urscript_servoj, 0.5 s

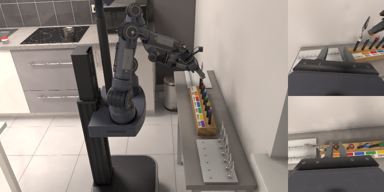R joints -74 41 -49 98 -13 31 41, 521 19 172, 62 0 -79, 0 -100 0, 18. L joints 33 10 13 146 -35 -52 172, 444 224 143, 95 -24 -22, -25 -97 0, 50. Torso joints 518. Base. Camera 288 -1411 916, -7 85 -52, 100 5 -5
servoj([-1.2884, 0.7099, -0.8602, 1.7061, -0.2327, 0.5453, 0.7216]) # right
rq_move(213) # right
servoj([0.5717, 0.1768, 0.2302, 2.5562, -0.6119, -0.9094, 2.9938]) # left
rq_move(138) # left
set_torso([0.518])
set_base([0.000, 0.000, 0.0000])

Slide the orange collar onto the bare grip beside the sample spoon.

servoj([-1.2752, 0.7422, -0.8533, 1.7342, -0.2277, 0.4897, 0.7364]) # right
rq_move(220) # right
set_base([0.000, 0.000, 0.0001])
